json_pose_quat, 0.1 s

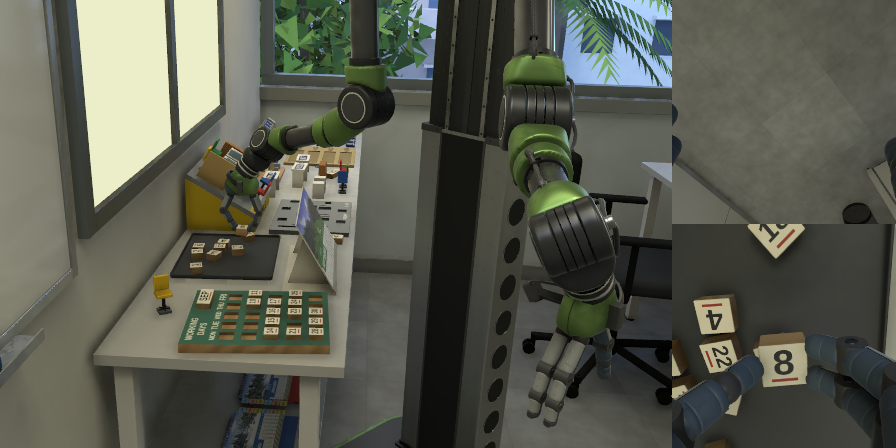R 169 -533 81, 0 0 -100, -72 69 0, 25, tips 0 -21 144, 12 21 146, -12 21 147. L 442 594 234, 0 0 -100, -100 0 0, 126, tips 0 75 145, 12 -74 147, -12 -74 147. Base. Camera 1198 956 720, -64 -69 -33, -74 67 3
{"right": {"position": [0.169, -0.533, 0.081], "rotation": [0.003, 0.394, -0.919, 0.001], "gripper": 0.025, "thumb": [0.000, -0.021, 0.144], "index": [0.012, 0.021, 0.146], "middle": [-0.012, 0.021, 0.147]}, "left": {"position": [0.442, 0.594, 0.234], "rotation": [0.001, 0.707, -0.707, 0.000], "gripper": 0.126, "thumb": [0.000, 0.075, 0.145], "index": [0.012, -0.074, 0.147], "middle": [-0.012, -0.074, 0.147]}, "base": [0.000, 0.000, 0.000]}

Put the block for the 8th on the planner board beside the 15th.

{"right": {"position": [0.215, -0.487, 0.085], "rotation": [-0.001, 0.492, -0.871, 0.002], "gripper": 0.010, "thumb": [0.000, -0.012, 0.141], "index": [0.012, 0.013, 0.144], "middle": [-0.012, 0.012, 0.144]}}
